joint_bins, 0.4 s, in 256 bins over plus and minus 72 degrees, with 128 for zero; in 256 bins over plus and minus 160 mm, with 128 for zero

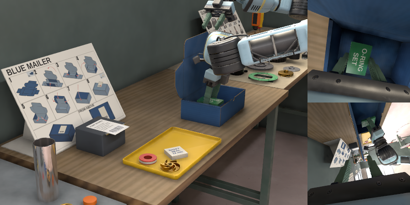R joints 96 29 -63 68 118 -72 123, 605 -74 1084, -2 83 -55, -100 0 3, 44. L joints 91 27 -89 96 61 -80 72, 511 100 851, 20 -1 -98, 1 -100 1, 54. Torso joints 458. Base. Camera -187 1602 1436, 50 -79 -34, -85 -53 0

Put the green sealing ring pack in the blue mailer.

128 128 128 128 128 128 128 102 121 124 126 119 122 134 126 115 128 128 128 128
